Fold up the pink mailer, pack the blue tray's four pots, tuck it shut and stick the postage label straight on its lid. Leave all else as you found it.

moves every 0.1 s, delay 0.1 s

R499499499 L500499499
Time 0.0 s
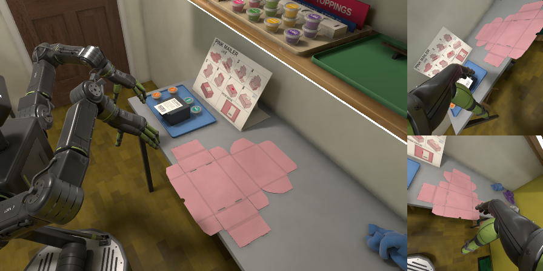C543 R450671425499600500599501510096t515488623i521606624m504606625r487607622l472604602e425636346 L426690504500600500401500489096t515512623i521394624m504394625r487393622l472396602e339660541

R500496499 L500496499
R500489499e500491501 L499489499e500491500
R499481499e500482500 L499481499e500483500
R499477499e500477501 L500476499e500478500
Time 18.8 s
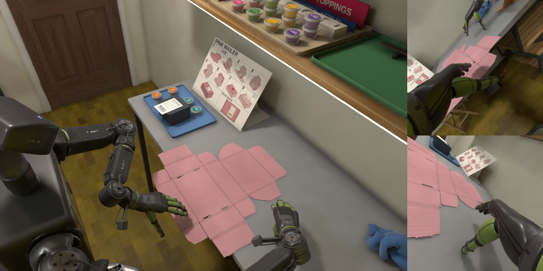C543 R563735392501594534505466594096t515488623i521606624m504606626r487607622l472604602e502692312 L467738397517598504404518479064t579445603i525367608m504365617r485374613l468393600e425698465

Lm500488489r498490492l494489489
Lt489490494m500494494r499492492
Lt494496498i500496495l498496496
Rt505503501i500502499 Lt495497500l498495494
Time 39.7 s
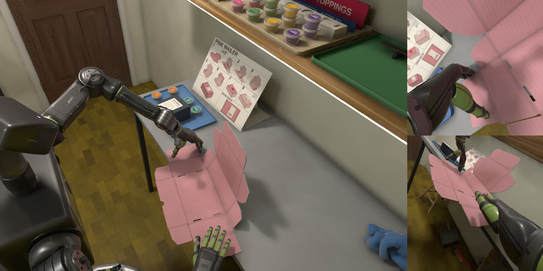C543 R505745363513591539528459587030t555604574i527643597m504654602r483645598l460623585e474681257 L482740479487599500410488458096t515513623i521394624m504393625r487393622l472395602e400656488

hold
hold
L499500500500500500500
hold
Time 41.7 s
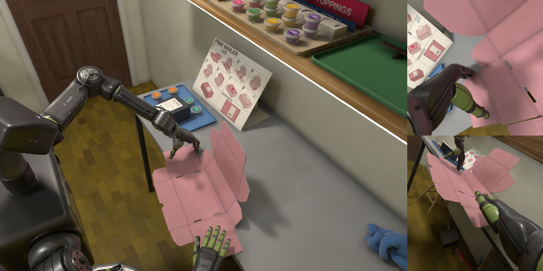C543 R505745363513591539528459587030t555604574i527643597m504654602r483645598l460623585e474682257 L481739478486599499411487456096t515513623i521394624m504394626r487393622l472395602e399656488

Lm500498499
hold
Lm500498499
hold
hold
hold
hold
hold
Lm500499500
hold
hold
hold
Lm500500501
hold
hold
hold
Lm500500499
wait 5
Lm500501501
hold
hold
hold
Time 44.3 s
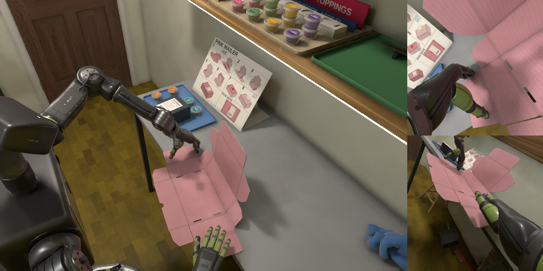C543 R505745363513591539528459587030t555604574i527643597m504654602r483645598l460623585e474681257 L481739478486599499411487456096t515513623i521394624m504393625r487393622l472395602e399656488

hold
Lm500501500
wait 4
L503489503500505500500
L507480503500511500500t500489502i500508501m500507500r500506500l501504502
L508480495500519499500t500482502i500515501m500512500r500512500l501509505
L505487484500526498500t499484501i500514500m500512500r500511500
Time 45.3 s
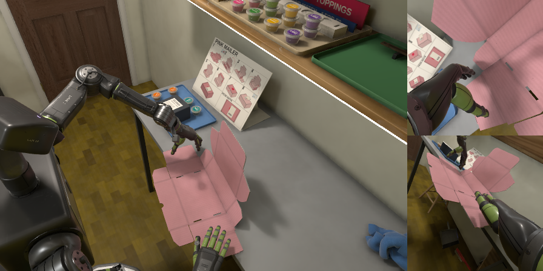C543 R505745363513591539528459587030t555604574i527643597m504654602r483645598l460623585e474681257 L483734479486599501407487467092t516506624i521400625m504398625r487398622l472398603e399654488

L503491477500530497500t499488500i500512500m500512500r500511500l500506503e497499501
L503493474500531497500t500488500i500513500m500512500r500511500l500508503
L503493473500531497500t500494500i500512500m500512500r500511500l500510503
L502494473500531497500t500495500i500505500m500511500r500511500l500511501
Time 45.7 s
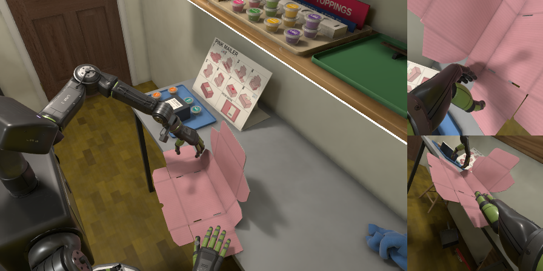C543 R505745363513591539528459587030t555604574i527643597m504654602r483645598l460623585e474681257 L485731469492599506401491511057t515488625i521418625m504414625r487413622l472409608e397654489

L503494474500531496500t500497500i500503500m500505500r500505500l500506500
L504494474500531496500i500502500m500504500r500505500l500504500
L506494473500530497500t500497500l500504500
L509494470500529497500i500502500e518512494
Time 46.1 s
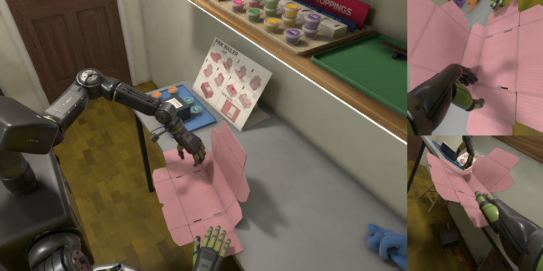C543 R505745363513591539528459587030t555604574i527643597m504654602r483645598l460623585e474681257 L488728456502600509419496559046t515484625i521423625m504423625r487422622l472419609e400660488

L515494465499526497500t500493499i500505500m500503500e527509489
L521494460499523497500t500499500i500499500m500499500e534507484
L525494458500522497500i500498500m500499500
L524496462500520497500
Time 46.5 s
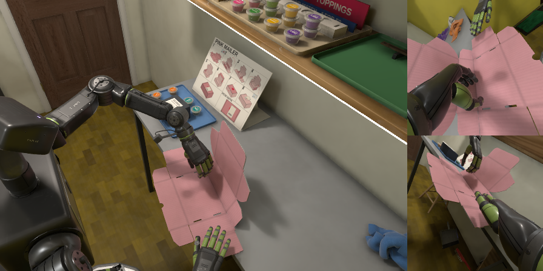C543 R505745363513591539528459587030t555604574i527643597m504654602r483645598l460623585e474681257 L498726440509599506446499584043t515482624i521424625m504424625r487423622l472421609e414664482

L514497477500512498500
L504498493
R498498501
R498498501
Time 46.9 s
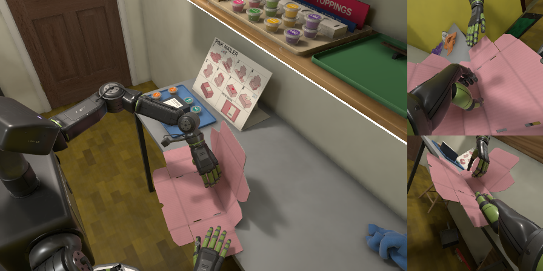C543 R505745363513591539528459587030t555604574i527643597m504654602r483645598l460623585e474681257 L502725433511599506455500589044t515482624i521424625m504423625r487423622l472421609e420666478

hold
hold
B497502500
B489508502
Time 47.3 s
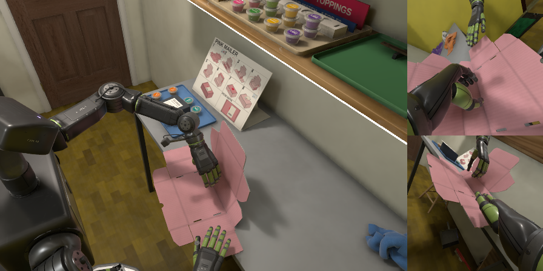C543 R505745363513591539528459587030t555604574i527643597m504654602r483645598l460623585e474681257 L502725434511599506455500589044t515482624i521424625m504423625r487423622l472421609e420666478

B481513503
B481513503
B490507501
hold
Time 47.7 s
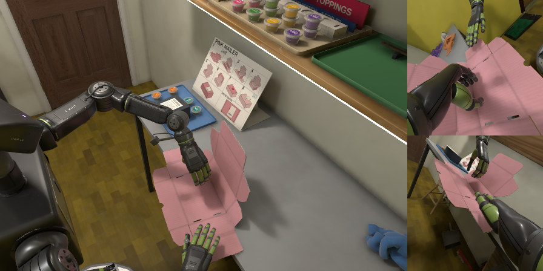C543 R495744365513591539527459587030t555604574i527643597m504654602r483645598l460623585e467681258 L492725435512599506454500589044t515482624i521424625m504423625r487423622l472421609e410666479

hold
hold
hold
hold
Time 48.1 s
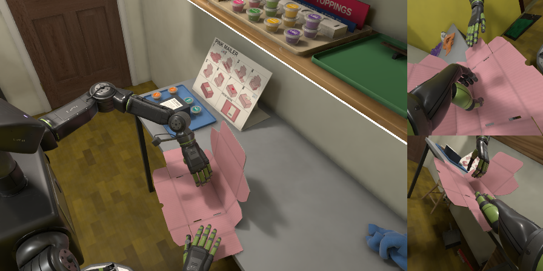C543 R497745364512591539528459587030t555604574i527643597m504654602r483645598l460623585e466681258 L494726435511599506454500589044t515482624i521424625m504423625r487423622l472421609e411666479

hold
hold
hold
hold
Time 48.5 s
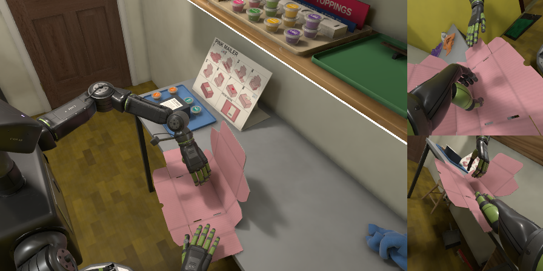C543 R496745364513591539528459587030t555604574i527643597m504654602r483645598l460623585e466681258 L493725435511599506454500589044t515482624i521424625m504423625r487423622l472421609e410666479

R492502495500502500500
R486505491499504500500
R484507488499505501500e488500492
R485506488500506500500e489497492
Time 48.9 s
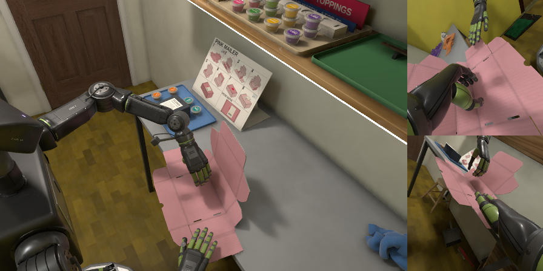C543 R492747361514592538532460586030t555604574i527643597m504654602r483645598l460623585e462682255 L493725435511599506454500589044t515482624i521424625m504423625r487423622l472421609e410666479

R483507487499506500500
R482509486499506501500
R481509486499506501500e491494493
R479512485499507500500e491496494
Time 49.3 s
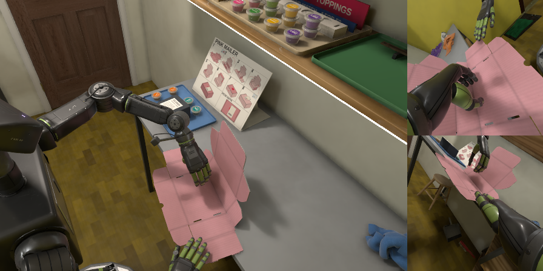C543 R485751355517592536540461583030t555604574i527643597m504654602r483645598l460623585e457680252 L494725435511599506454500589044t515482624i521424625m504423625r487423622l472421609e410666479

R479514484499508500500e484504493
R485515488500506500500e481513494
R494515495e486517497
R503512501e495515501
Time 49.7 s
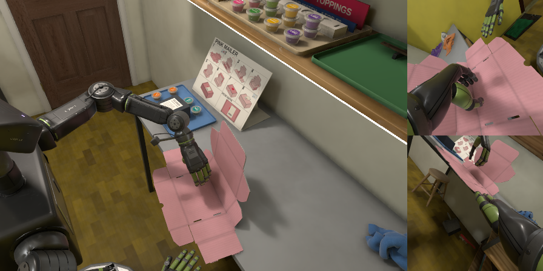C543 R480756351520592534547460579030t555604574i527643597m504654602r483645598l460623585e452683250 L493725435511599506454500589044t515482624i521424625m504423625r487423622l472421609e411666479

R508507504e502510503
R511503504499498500500e506504504
R512500503500497500500
R514499502500496500500
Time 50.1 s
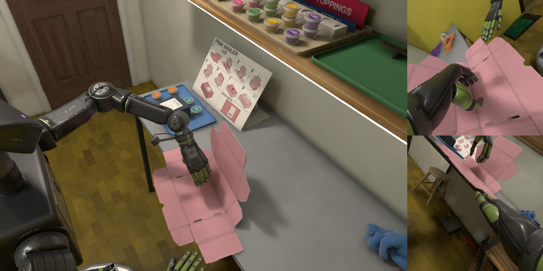C543 R485760352519592534545461580030t555604574i527643597m504654602r483645598l460623585e452688251 L494725435511599506454500589044t515482624i521424625m504423625r487423622l472421609e411666479

R514499502500496500500
R514498502500496500500
R513498501500496500500
R514498501500496500500
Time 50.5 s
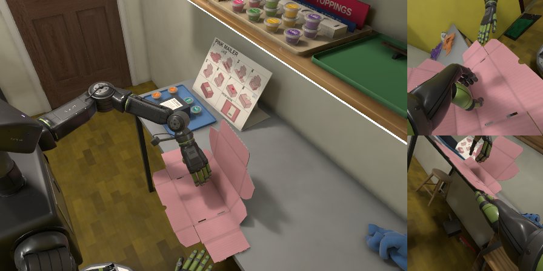C543 R490760352517592535541461583030t555604574i527643597m504654602r483645598l460623585e455687252 L494725435511599506454500589044t515482624i521424625m504423625r487423622l472421609e411666479

R514498502500495500500
R514498502500495500500
R513499501500496500500
R503498498
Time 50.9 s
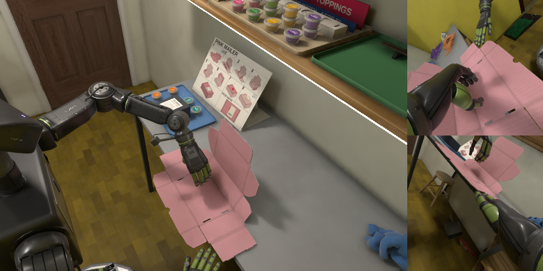C543 R497760353514592536535461585030t555604574i527643597m504654602r483645598l460623585e459686254 L494725435511599506454500589044t515482624i521424625m504423625r487423622l472421609e410666479

R491498494
R484498492
R485498492
R491498495
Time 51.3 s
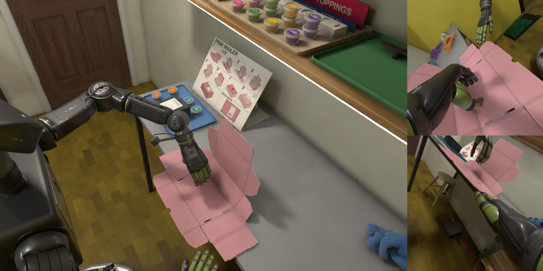C543 R493759350514592536534461586030t555604574i527643597m504654602r483645598l460623585e455685252 L493725435511599506454500589044t515482624i521424625m504423625r487423622l472421609e410666479

hold
R499498500
hold
hold
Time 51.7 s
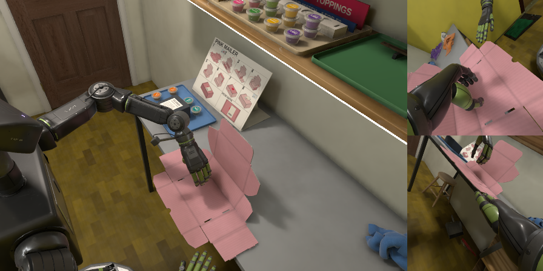C543 R492759350514592536534461586030t555604574i527643597m504654602r483645598l460623585e454685252 L494725435511599506454500589044t515482624i521424625m504423625r487423622l472421609e411666479

hold
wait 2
R499500501
hold
hold
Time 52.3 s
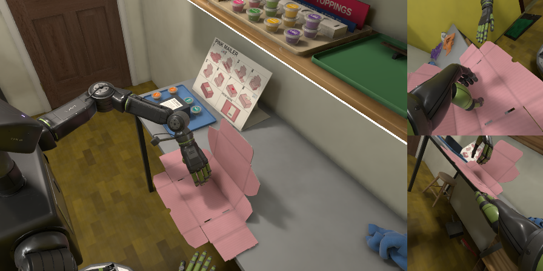C543 R492759350514592536534461586030t555604574i527643597m504654602r483645598l460623585e454685252 L494725435511599506454500589044t515482624i521424625m504423625r487423622l472421609e410666479

hold
R487484507501504499500 L506507502
R476472515502507498500 L513515504
R473480521502506498500 L513516504
R477493525502504499500 L511513504500499500500
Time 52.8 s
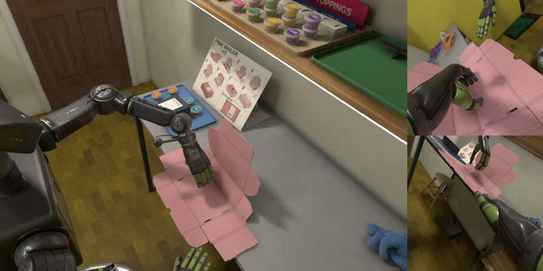C543 R486752354518591537539459583030t555604574i527643597m504654602r483645598l460623585e453684251 L497730436511599506454500589044t515482624i521424625m504423625r487423622l472421609e414670476

R477499528502504499500 L510512503
R473501532501504499500 L506510502
R469502536501504499500 L502508501
R468503538502504499500 L500507501
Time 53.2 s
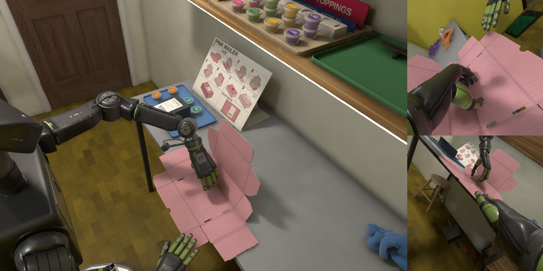C543 R477752365521590537543457580030t555604574i527643597m504654602r483645598l460623585e452697255 L501735437510599506454500589044t515482624i521424625m504423625r487423622l472421609e417673474

R468503539502504500500 L500506501
R468503538502504500500 L500506501
R468503537502504499500 L499506500
R468504537501504499500 L499506500
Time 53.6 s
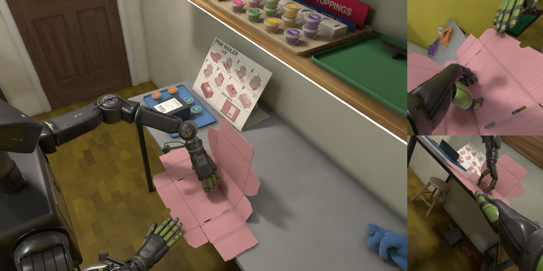C543 R461754383524589538548455575030t555604574i527643597m504654602r483645598l460623585e438728272 L502738438511599506454500589044t515482624i521424625m504423625r487423622l472421609e417676473

R472507533502504499500 L499506500
R483516519505503497500 L499506500
R493525503507502495500e472502497 L499507500
R501530493507501495500 L499510500e500502499
